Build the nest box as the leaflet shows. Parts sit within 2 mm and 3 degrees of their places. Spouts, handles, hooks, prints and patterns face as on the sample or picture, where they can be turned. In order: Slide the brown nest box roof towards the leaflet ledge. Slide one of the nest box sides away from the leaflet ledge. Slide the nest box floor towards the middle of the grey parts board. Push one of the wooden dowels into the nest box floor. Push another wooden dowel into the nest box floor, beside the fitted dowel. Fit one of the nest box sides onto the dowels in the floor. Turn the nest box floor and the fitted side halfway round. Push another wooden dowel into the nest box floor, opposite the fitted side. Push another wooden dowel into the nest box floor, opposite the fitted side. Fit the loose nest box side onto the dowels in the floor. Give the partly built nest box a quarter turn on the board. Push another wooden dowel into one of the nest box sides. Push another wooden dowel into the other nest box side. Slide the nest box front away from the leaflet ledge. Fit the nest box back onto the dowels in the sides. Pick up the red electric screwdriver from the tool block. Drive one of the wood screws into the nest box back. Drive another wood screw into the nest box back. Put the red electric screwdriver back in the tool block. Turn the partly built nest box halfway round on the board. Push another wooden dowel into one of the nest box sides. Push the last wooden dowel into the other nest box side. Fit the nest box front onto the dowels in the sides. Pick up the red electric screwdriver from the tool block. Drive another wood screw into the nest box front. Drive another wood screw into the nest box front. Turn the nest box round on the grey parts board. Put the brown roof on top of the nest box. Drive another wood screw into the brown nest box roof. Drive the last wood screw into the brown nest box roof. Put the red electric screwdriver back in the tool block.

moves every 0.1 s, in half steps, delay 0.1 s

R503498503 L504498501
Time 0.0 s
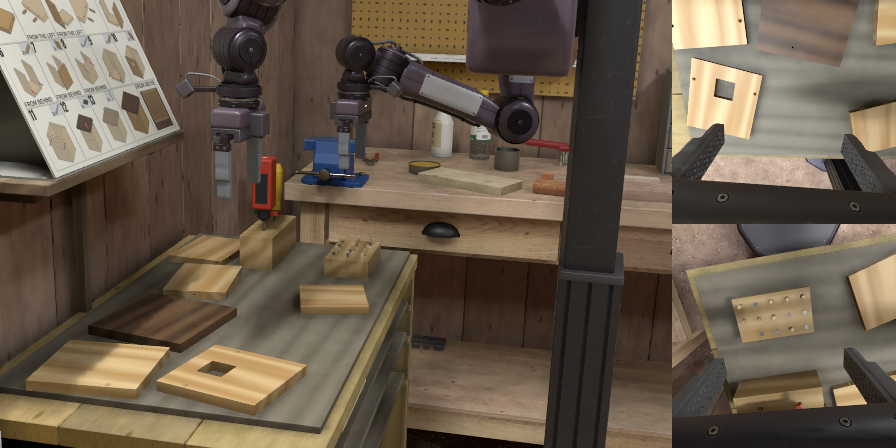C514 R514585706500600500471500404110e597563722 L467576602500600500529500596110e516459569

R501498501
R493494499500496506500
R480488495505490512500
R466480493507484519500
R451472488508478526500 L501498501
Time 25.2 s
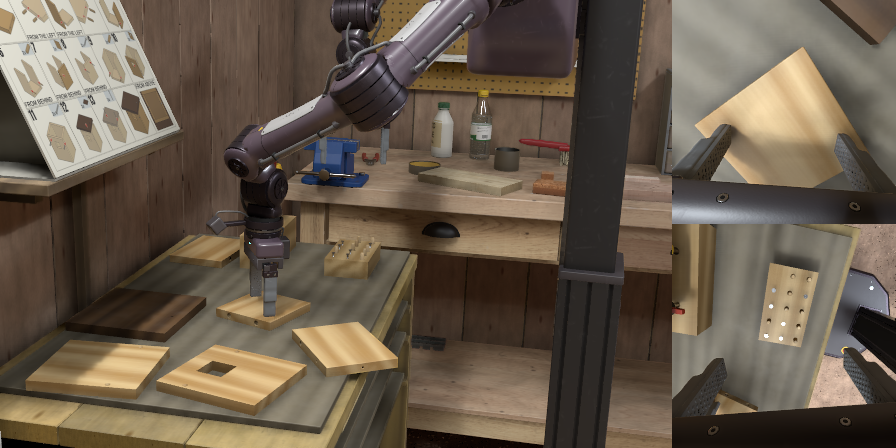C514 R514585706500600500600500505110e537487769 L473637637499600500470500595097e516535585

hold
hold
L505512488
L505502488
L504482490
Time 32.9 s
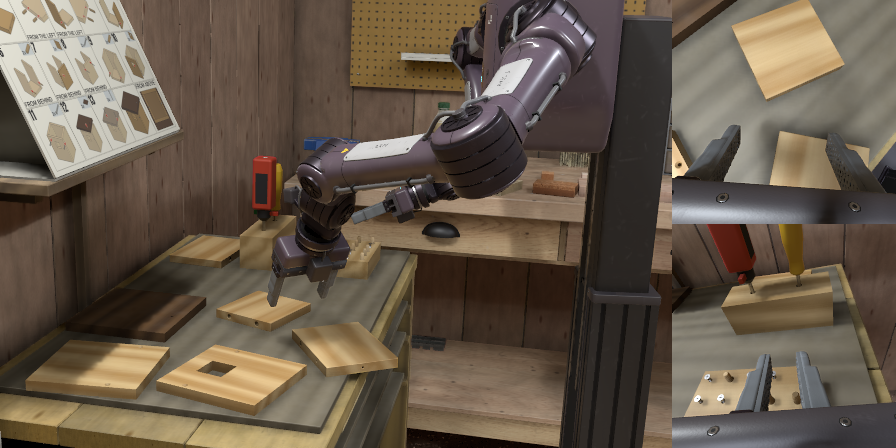C514 R516619725408539503508510599023e582530763 L490623608481587546591498542080e547543516

R509514505516490512500e495532490 L493508510497548495500
R500514503507496507500e495522493 L488510508497550495500
R497508500e498512496 L479516508496550496500e432498555
L469522510494550497500e427492566
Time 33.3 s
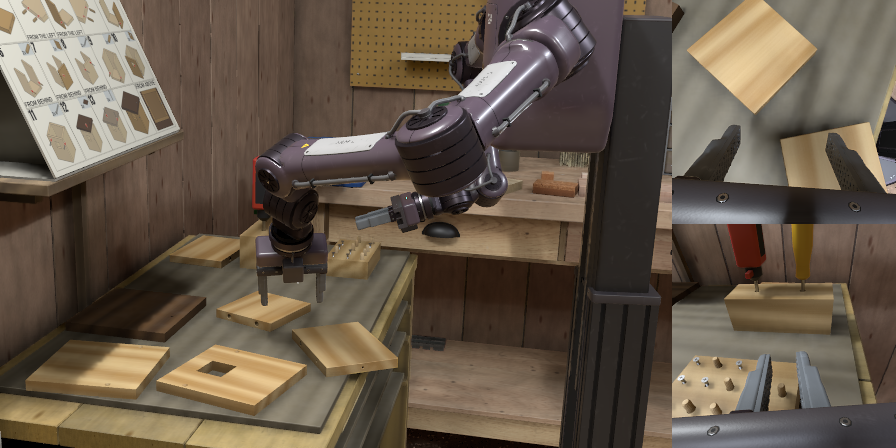C514 R517622726405531501501500600023e582538761 L486626611505588547600495500080e533544527

L455528514493548502500e425492580
L444532517493548505500
L432534522492548509500
L425534527489544512500
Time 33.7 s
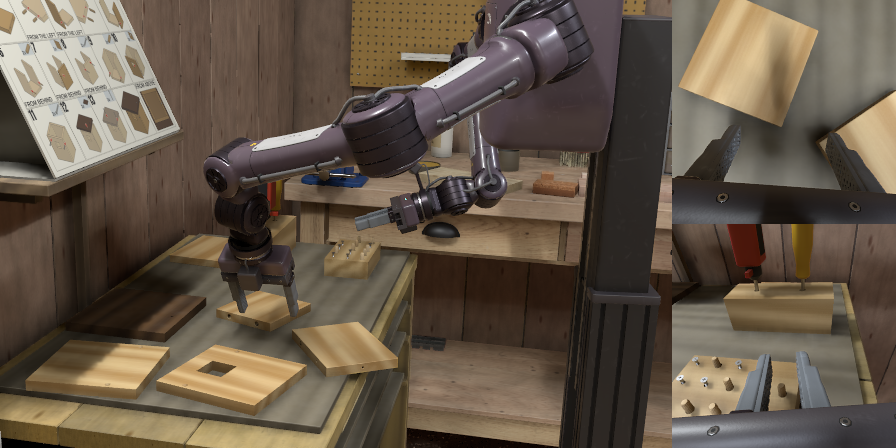C514 R517623726405531501501500600023e582538761 L474633615518591538593496464080e517543547

L436532529489534512500e447480627
L453530528493524510500e468486611
L475522518496512507500
L498512511
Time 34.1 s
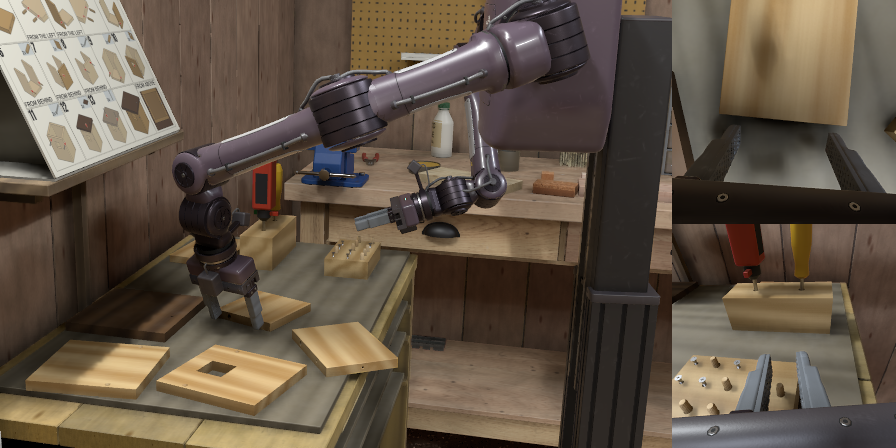C514 R517623727405531501501501600023e582538761 L463639621519594529585499447080e509540567

L506506503
hold
hold
hold
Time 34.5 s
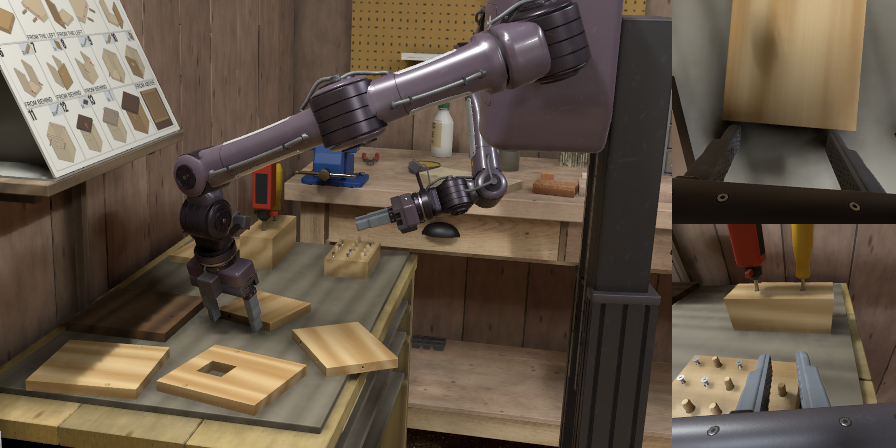C514 R517622726405531501501500600023e582538761 L463640622519594529585500447080e509541570

L504500498
hold
L504498496
R501498496 L504498493
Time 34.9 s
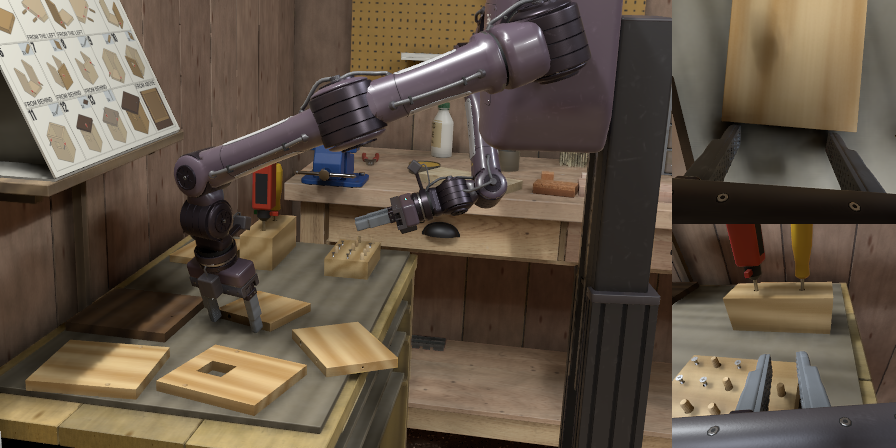C514 R517623726405531501501500600023e582538761 L464640622519594529585500447080e509541570

hold
R501498496
hold
hold
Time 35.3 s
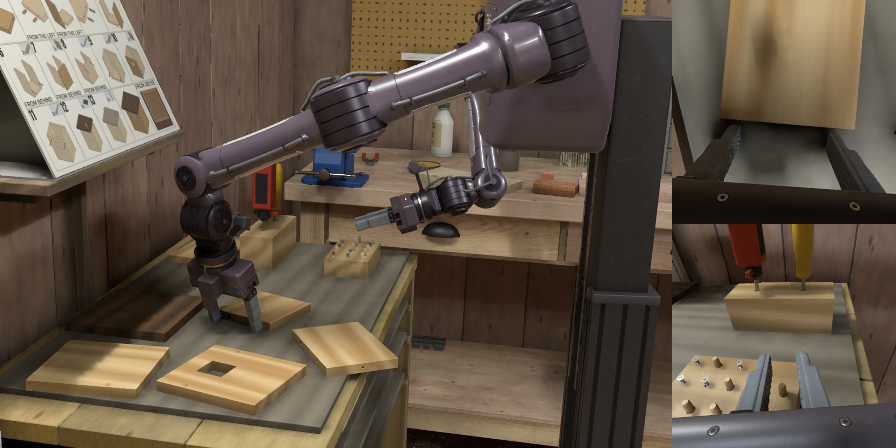C514 R517623726405531501501500600023e582538761 L464640621519594529585500447080e509541570

R501494484503500503500
R501490469503498505500e504518493
R506490452503498505500e512528489
R515490444503500505500e514534488
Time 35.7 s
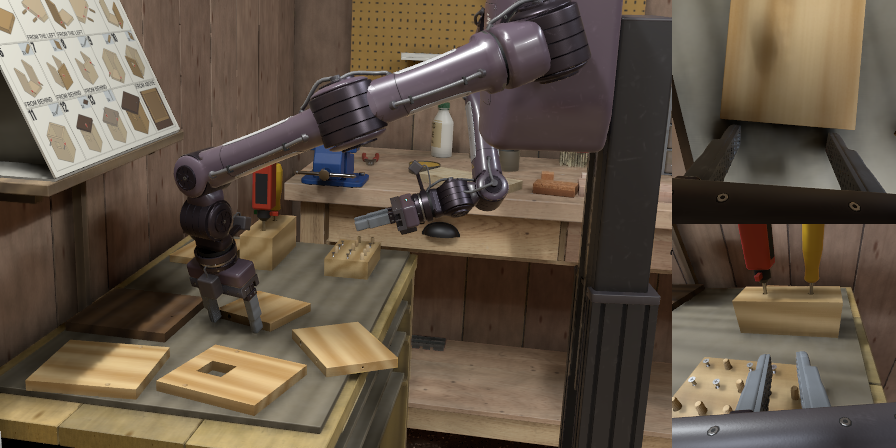C514 R517621722404529501500499600023e582540760 L463640621519594529585500447080e509541570

R534490466503502503500e525520493
R548492500500504497500e536496502
R547496529497506495500e533478508
R535500539496506496500e522476509 L504498498
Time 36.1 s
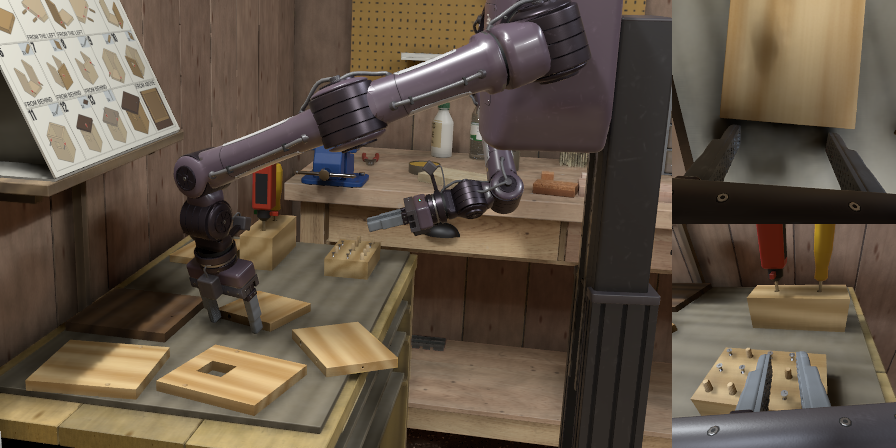C514 R524620717404529503502498600023e588544759 L464640621519594529585500447080e509541570

R520504529497504497500e512486505
R506508514e506498500
R500506503500502500500
hold
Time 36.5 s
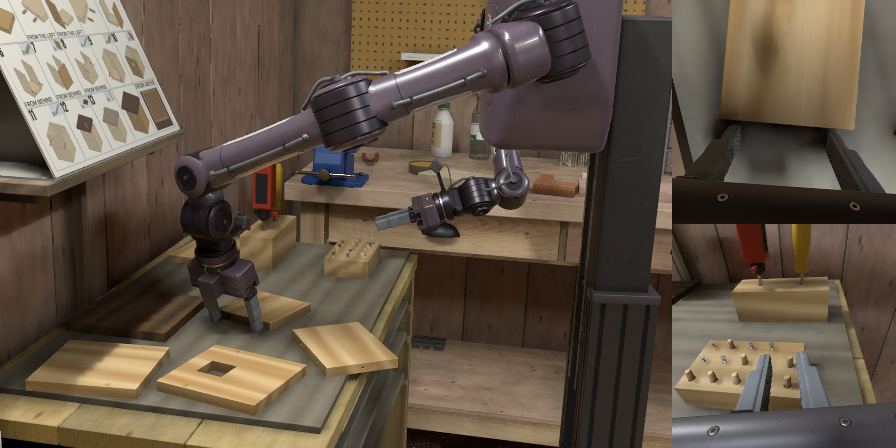C514 R528621723405531505505500600023e591540760 L464640621519594529585500447080e509541570

hold
R504498498
hold
R499504499
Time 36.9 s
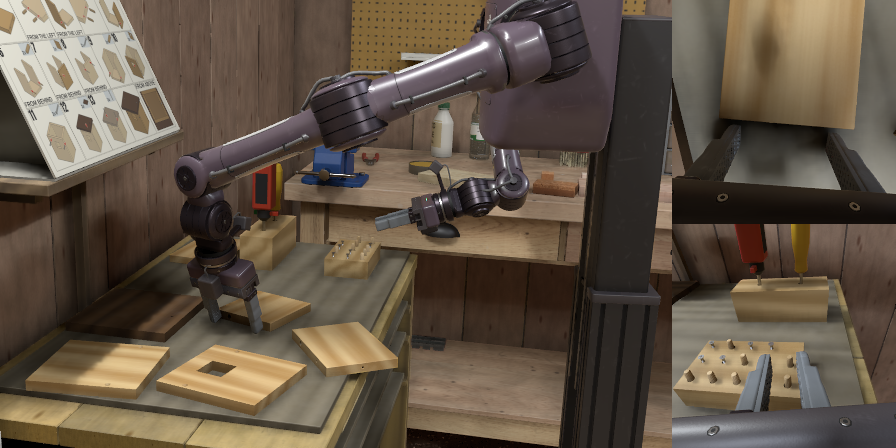C514 R528621723405531505506500600023e591541760 L464640621519594529585500447080e509541570

R496508499
R493514499501500499500e505508497
R492518500e507512495
R497520500e505514494
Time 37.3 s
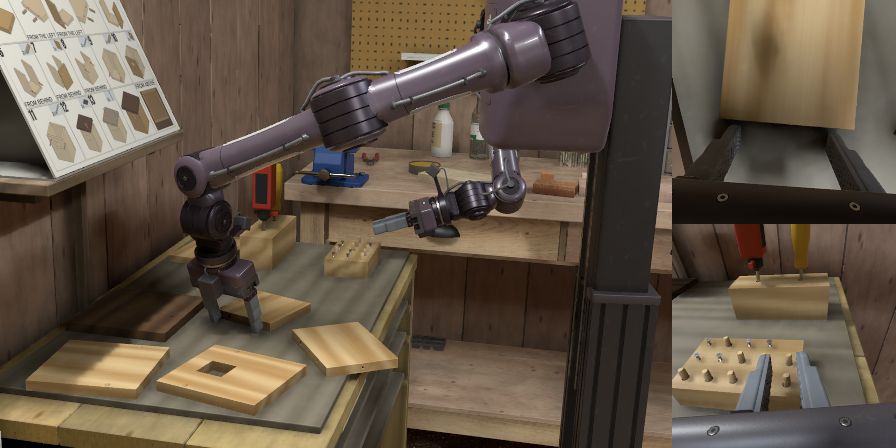C514 R526624723405531506506500600023e591542759 L464640621519594529585500447080e509541570

R499518499e505512494
R501512499e505510494
R501508499500500500478e505506497
hold
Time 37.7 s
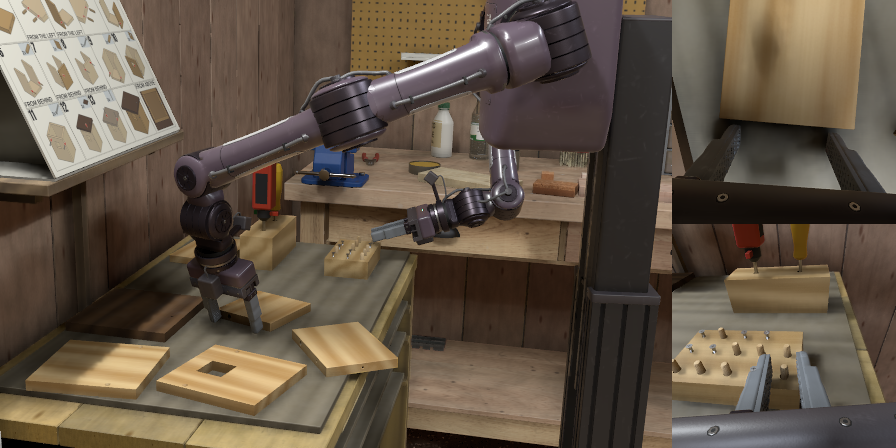C514 R526628724405531506506500600023e593545758 L464640621519594529585500447080e509541570

hold
R501498499
hold
hold
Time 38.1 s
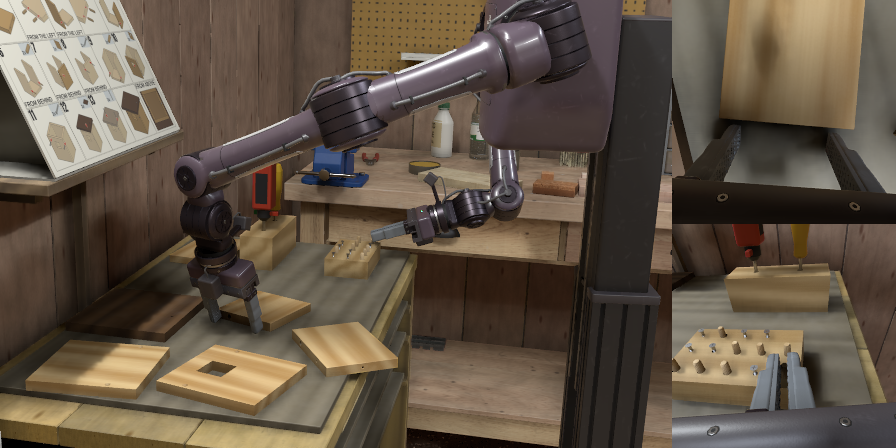C514 R526628724405531505506500600006e593545758 L464640621519594529585500447080e509541570

hold
R501492499
R501484499
R503474497e507482507
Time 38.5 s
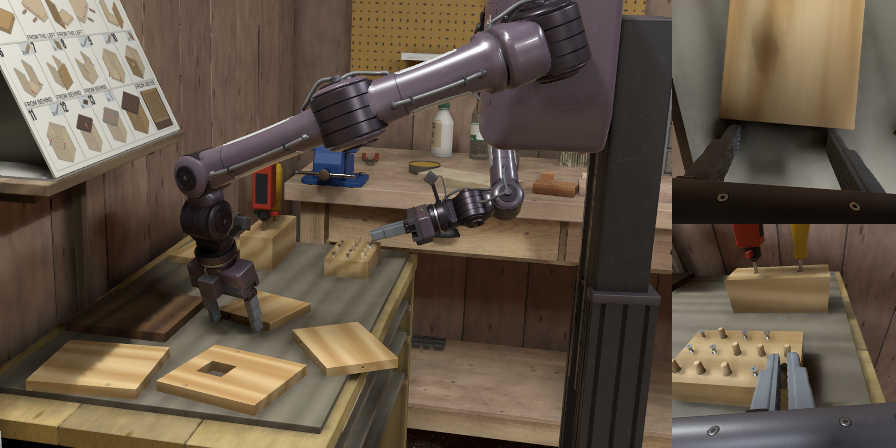C514 R526627724405531505506500600006e593545758 L464640621519594529585500447080e509541570

R503466497e510474509
R500466494494500497500
R491472489488500492500
R482482481478502486500
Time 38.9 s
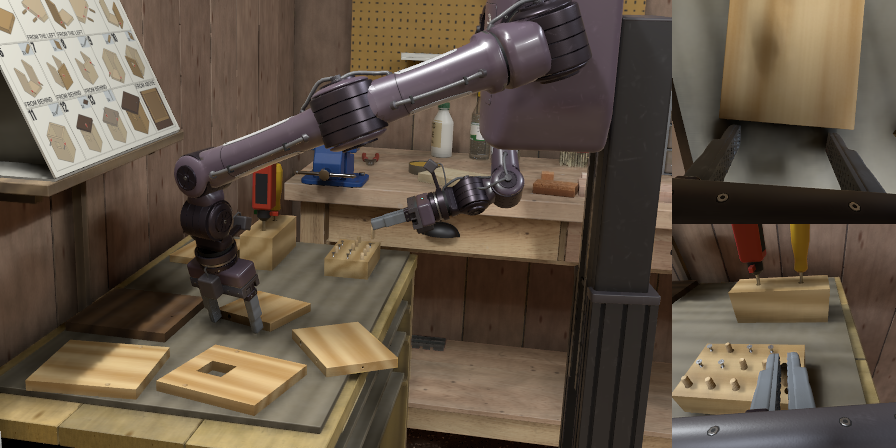C514 R525620723406534504506504600006e594537761 L464640621519594529585500447080e509541570

R475492474468504479500
R469498469462506474500
R467498465459506471500
R470498465457510470500
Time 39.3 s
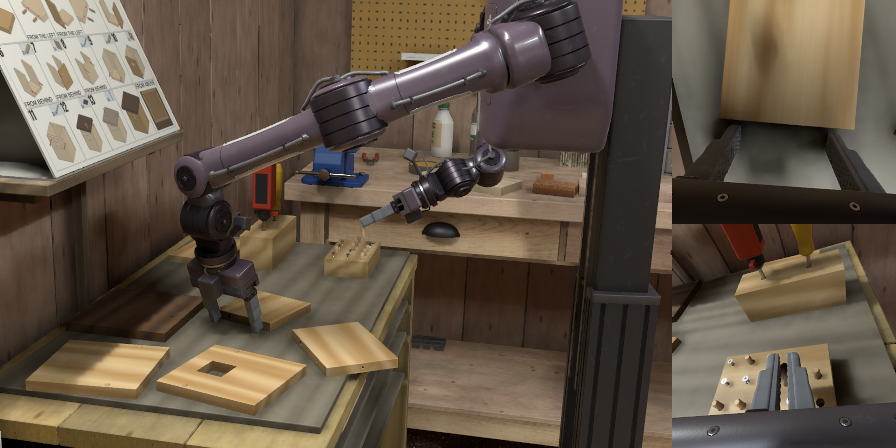C514 R519620717413549498512526596006e592529763 L464640621519594529585500447080e509541570

R471498463459514468500
R472496462461516468500
R474494460463518469500
R475494459463522469500
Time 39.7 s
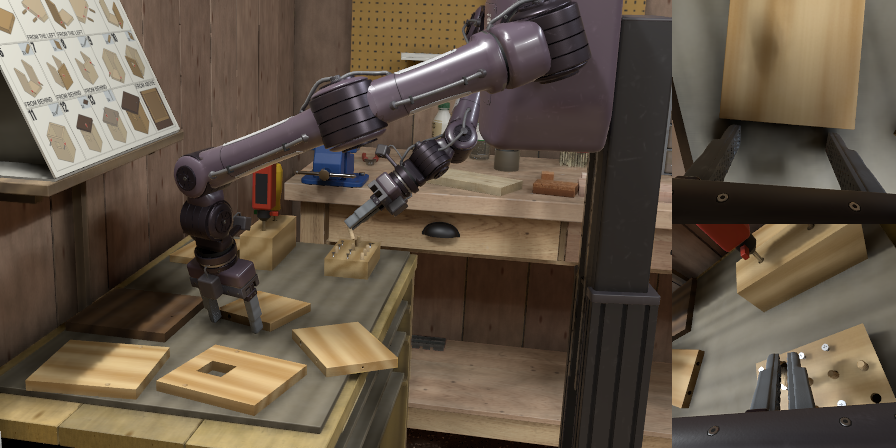C514 R512619710425566489531549582006e590520765 L464640621519594529585500447080e509541570

R476494457464526471500
R476496455466530472500
R476500455467532471500
R476504455469534472500
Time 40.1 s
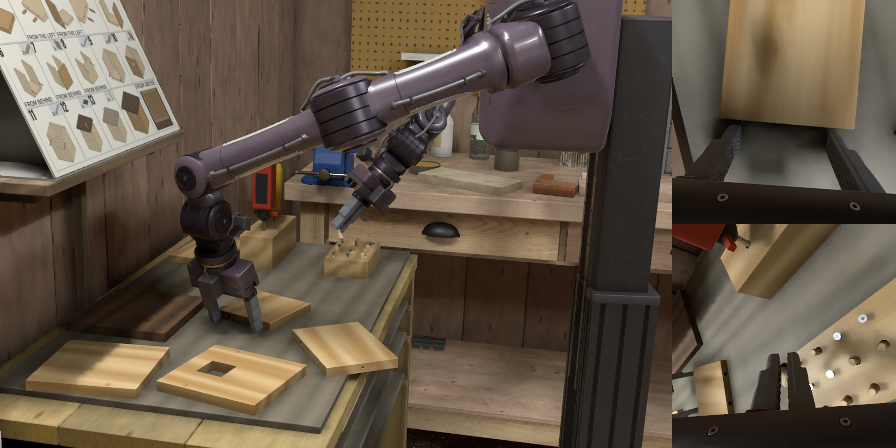C514 R505618699440578484561558554006e587524764 L464640621519594529585500447080e509541570

R478506453472536475500
R479510452475536474500
R479512452476538473500
R480514450476540473500
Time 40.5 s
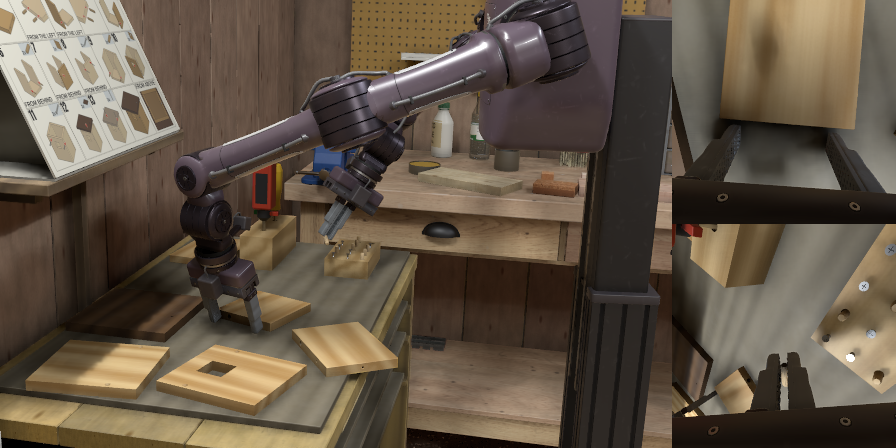C514 R500620691449584482580554527006e581534762 L464640621519594529585500447080e509541570

R482516449476540473500
R483518447477540471500e438562458
R485518448480540471500
R485516448480540471500
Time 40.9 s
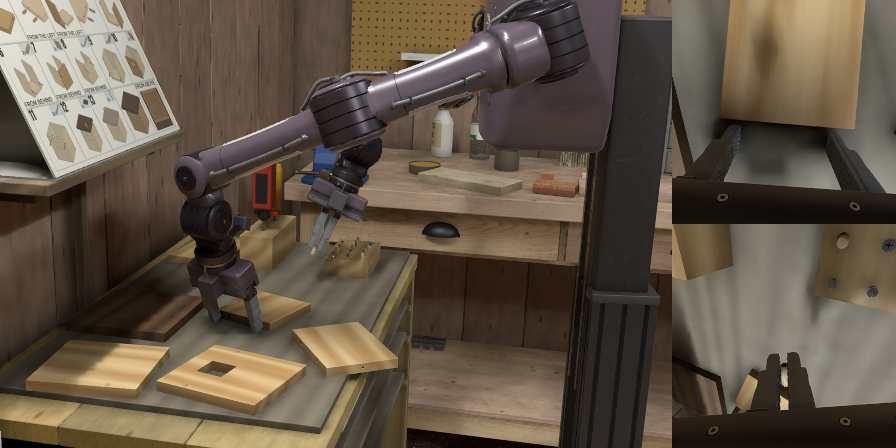C514 R495624680462590480592537492006e570549754 L464640621519594529585500447080e509541569

R487516448480540471500
R487516448483540471500
R489516450486538471500e445530445
R487518451487532475500e451522450
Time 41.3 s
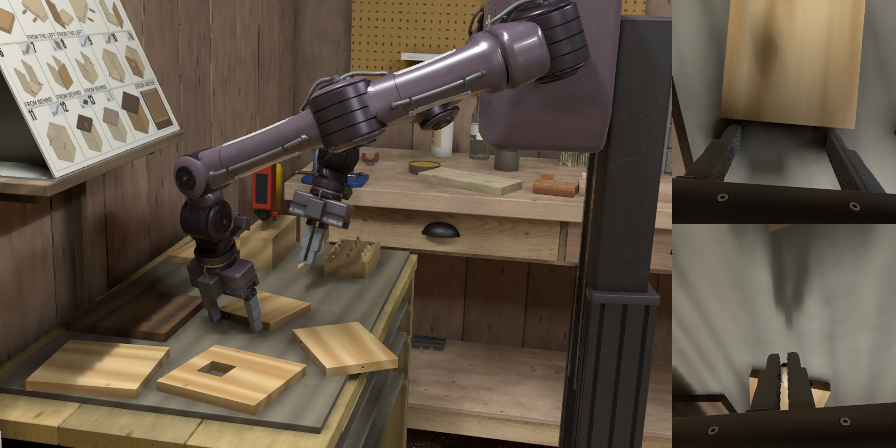C514 R491628667478595476590510457006e556561740 L464640621519594529585500447080e509541569

R488522457489524482500
R490520467495514490500
R492514479498504496500
R497508492
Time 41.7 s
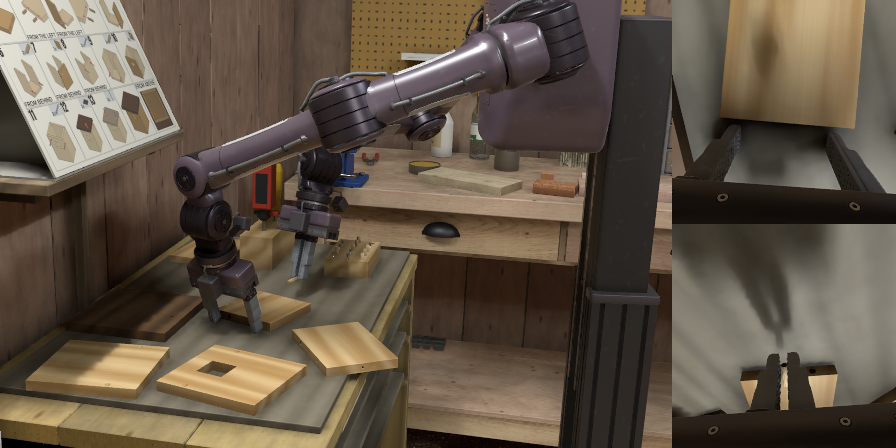C514 R488632660484595474584500446006e551564734 L463640621519594529585500447080e509541569

hold
hold
hold
hold
hold
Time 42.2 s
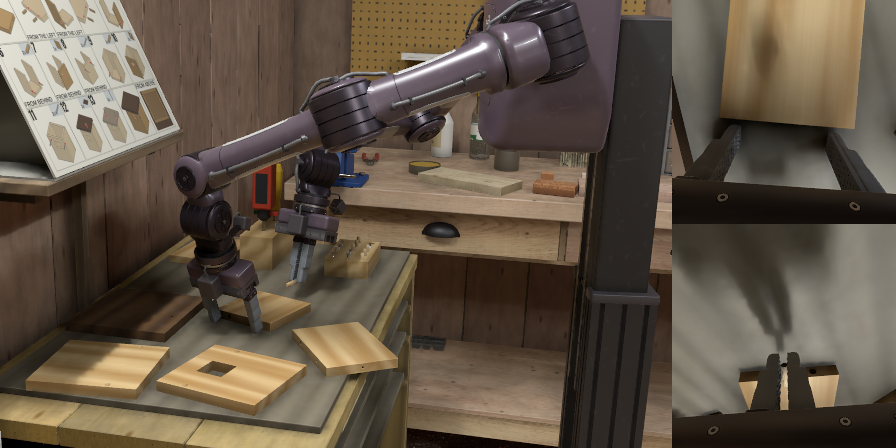C514 R488633660484595474585500447006e550564733 L464640621519594529585500447080e509541569

hold
L503496500
hold
hold
hold
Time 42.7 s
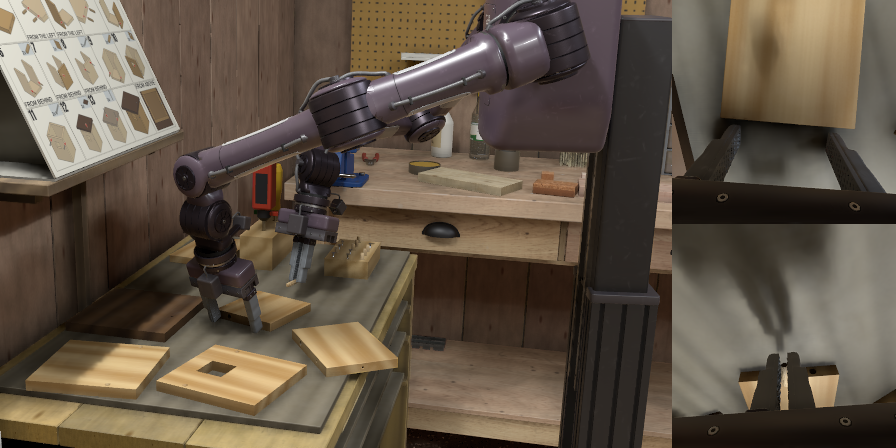C514 R488633660484595474585500447006e550564733 L463640621519594529585500447080e509541569

R507502495
R514508488 L506498500
R522516482500502500500
R527522479 L507496498
R524522479
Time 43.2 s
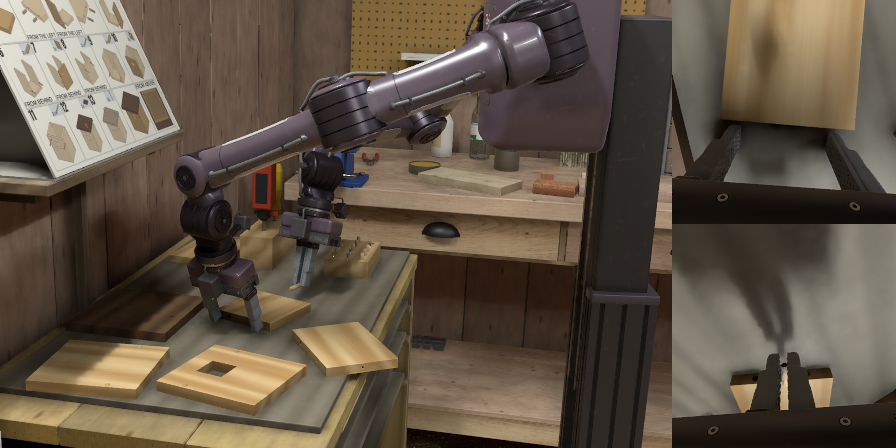C514 R490635658484595474584500446006e551565732 L464640621519594529585500447080e509541569

R516518482 L506496500
R506514487
R501508490 L504498501
R497502492 L504498501
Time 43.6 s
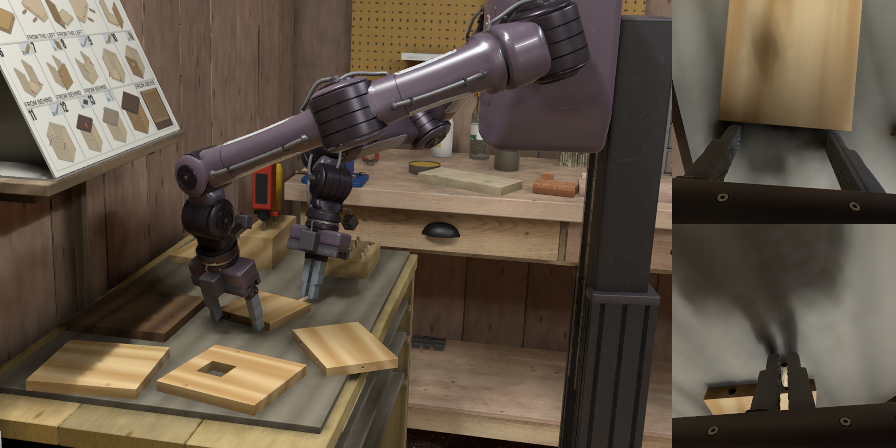C514 R494640654484595474584500446006e552568730 L464640621519594529585500447080e509540568

R495498493 L506498503
R497498495 L506498503
R498498493 L506498503
R498498493 L506498503
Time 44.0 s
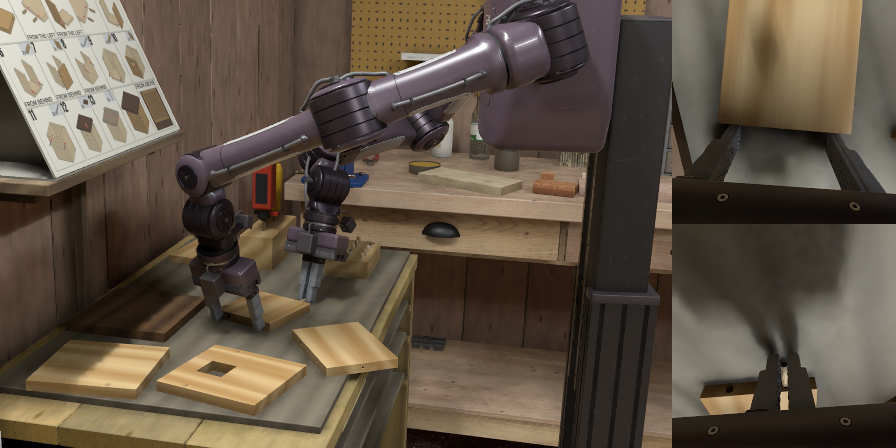C514 R493640652484595474584500446006e551568729 L464640622519594529585500447080e509541568

R497498489499500501500 L507498504
R497500492
L506498505
hold
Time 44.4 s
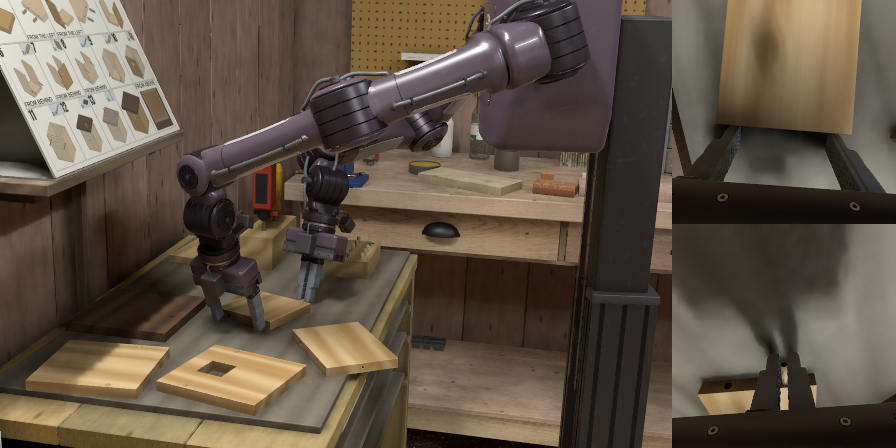C514 R492640651484595474584500446006e551568728 L465640622518594528584500446080e509540568

hold
R498500493
R497500492
R495500490
R494500489 L507498507
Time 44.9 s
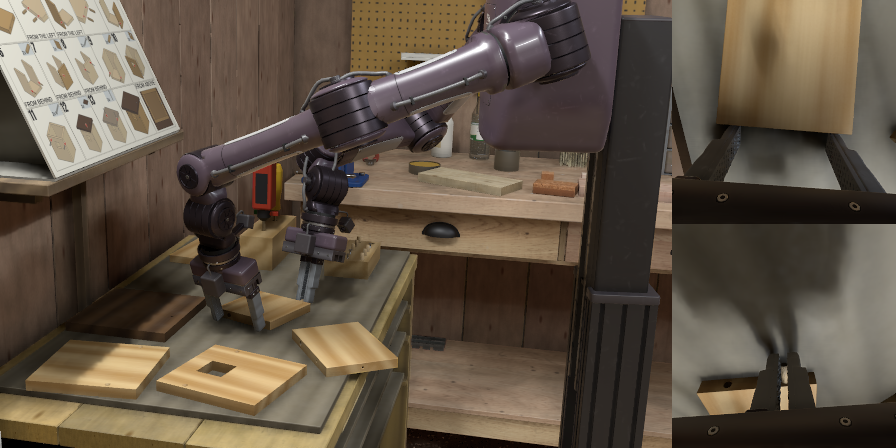C514 R492640651484595474584500446006e550568727 L465640622518594528584500446080e509540568

R494500486
R492500485
R492500485
R492502485 L508498510
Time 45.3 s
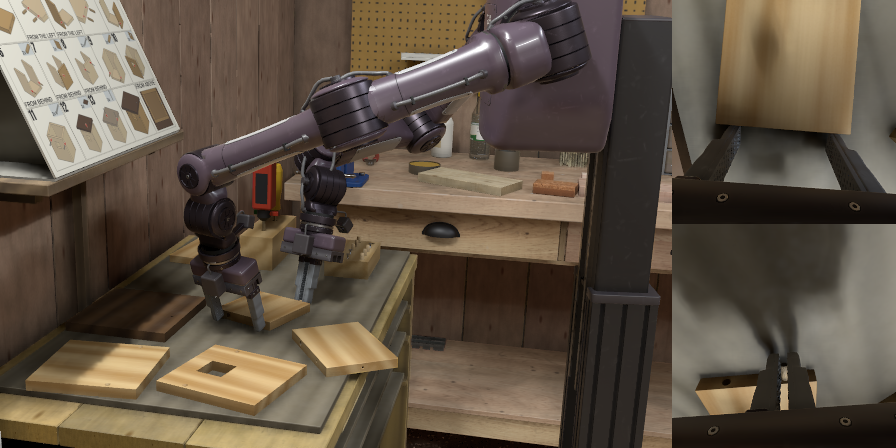C514 R491640650484595475584500446006e549568726 L465640622518594528584500446080e509540568

R493502483 L509498511
hold
R494502486
hold
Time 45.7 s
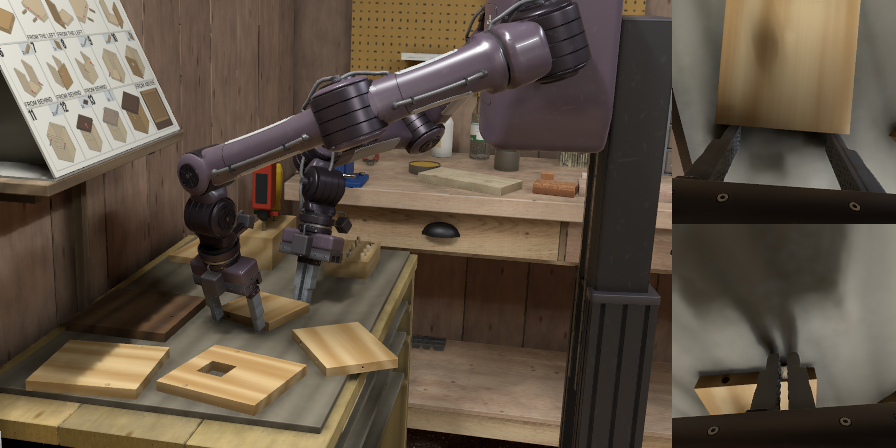C514 R490640649484596475584500446006e549569725 L465640621518595527584500446080e509540568

R495502488
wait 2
L509500514
R494502486 L509500514504500498500
L511498515
R493502483 L512498516
R492502482 L514498518
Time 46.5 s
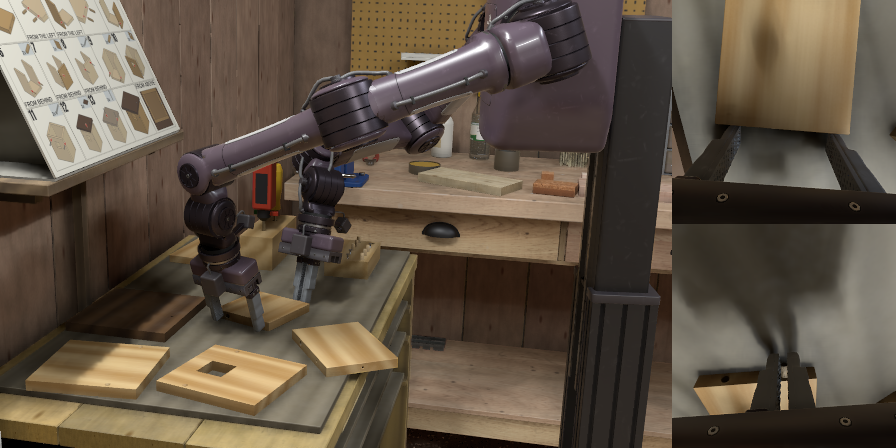C514 R490640649484596475584500446006e548569725 L464640621518595527584500446080e509540568

L514500521
R493502483 L515500522
hold
R493502483
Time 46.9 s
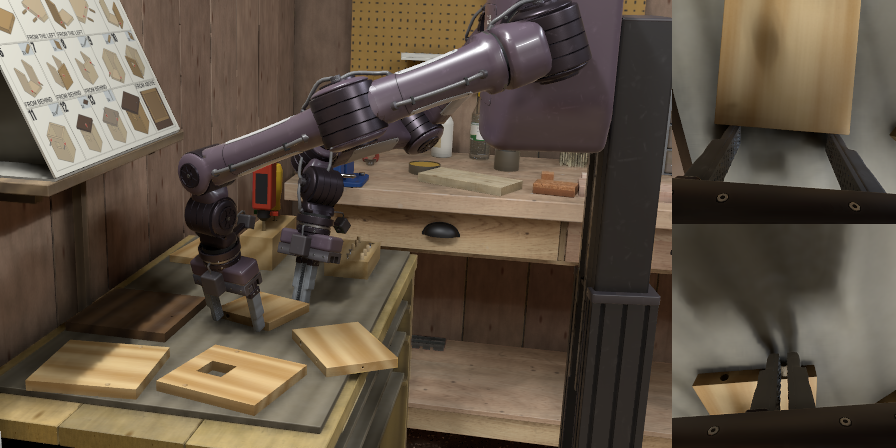C514 R490640648484596475584500446006e548569724 L465640621517595527584500446080e509540568

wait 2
R494502486 L512498519
R495502488 L511498515
R498502490 L506498508
R500502494 L503498503
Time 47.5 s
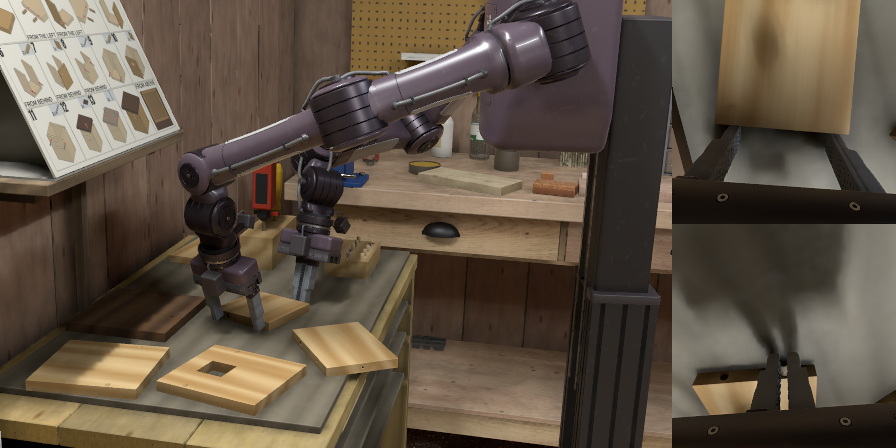C514 R490640648484596475584500446006e548569724 L464640621518595527584500446080e509540568

R501502496 L501500499
R503502497499500501516 L501500496
L501498496
hold
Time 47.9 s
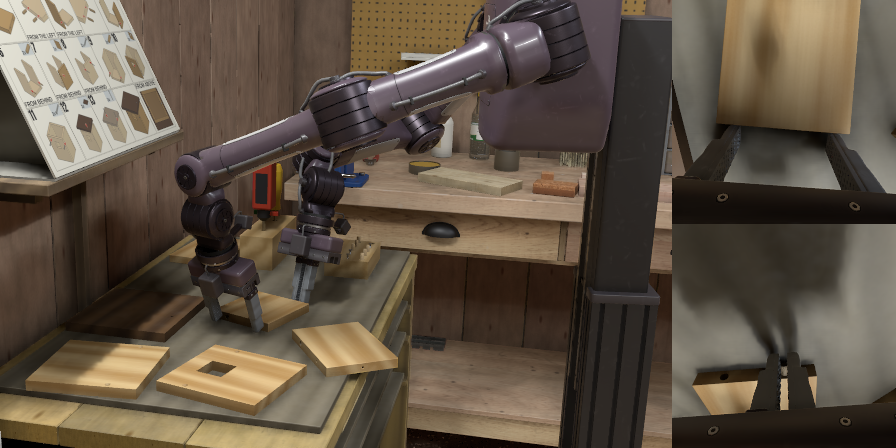C514 R490640648483595474584500446009e549569725 L464640621519594529584500446080e509540569

hold
R503498500 L504498498
hold
L504498498
R504494504 L500494494499500501500
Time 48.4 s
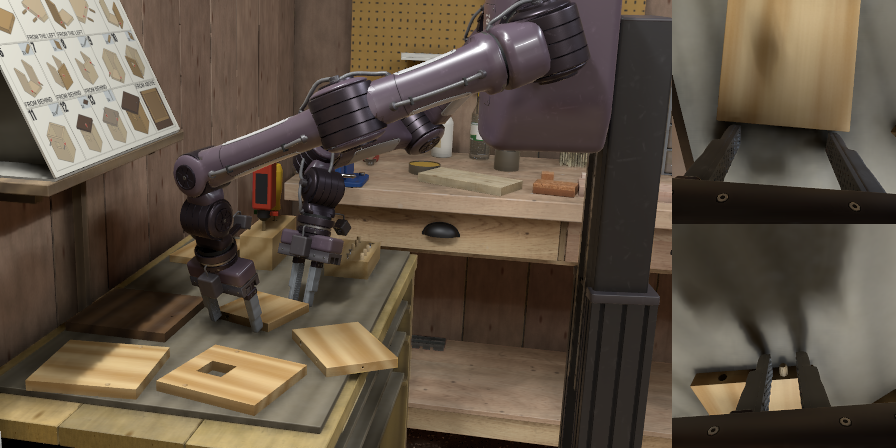C514 R490640648483595474584500446022e549569725 L464640621519594529584500446080e509540568

R508486512 L498490490
R514476523503494505500
R519468533505488512500 L504496498497500500500
R521464543505478521500 L507502504
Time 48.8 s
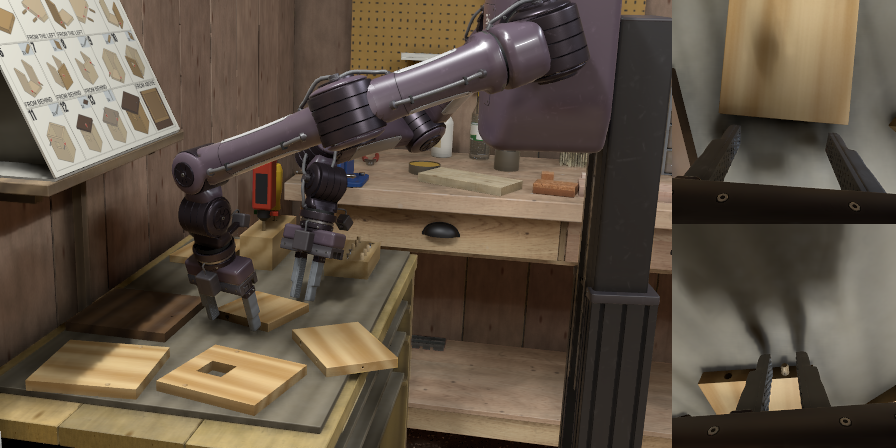C514 R491637650482595474585502447022e550568728 L463639620518594528584500446080e509540567

R521462551507470528500 L509506508500498500500
R523462555512468532500
R521464557515466535500
R521466557517466534500
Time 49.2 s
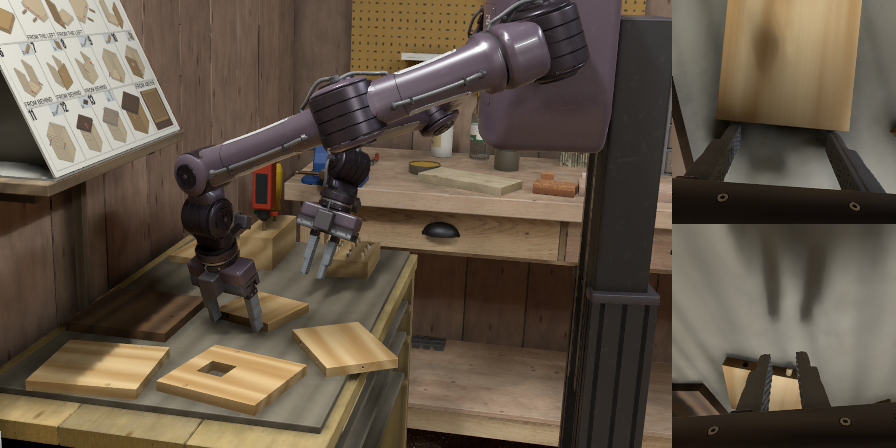C514 R496628663466591476592526469022e563558746 L464640621518594528585499447080e509540568

R523466558519466533500
R523470558522468533500
R522474560523468534500
R522476560524470533500
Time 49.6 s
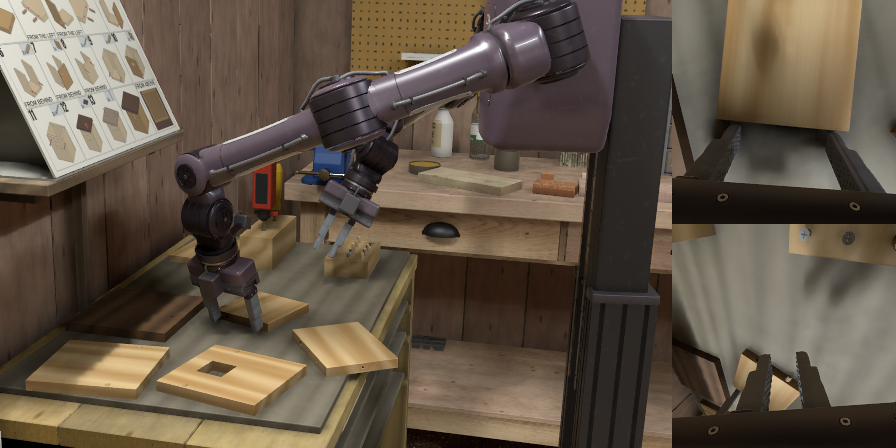C514 R501622676450584478586551498022e576542759 L464640621518594528585499447080e509540568

R522478560527470533500
R520484558530472532500
R520486556531474531500
R521488554536474529500
